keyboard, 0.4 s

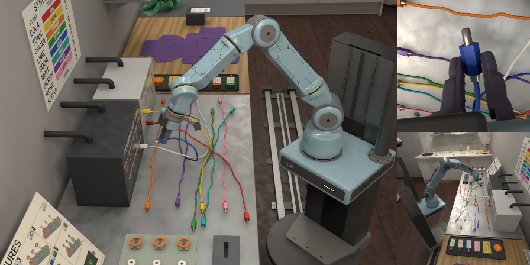R -152 962 1307, -40 91 -15, -34 0 94, 16. Base. Camera 1128, -2 58 81, 100 3 0

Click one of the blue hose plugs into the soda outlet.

> a5 f11 w72 e16 x16
